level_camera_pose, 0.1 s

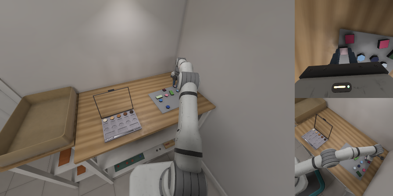R 260 584 789, -1 100 0, 64 1 -77, 26. Base. Camera 1408, 0 69 73, 100 0 0
R565646447499600500564501423026 B500500500

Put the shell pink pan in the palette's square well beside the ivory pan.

R565644447499600500564501423021
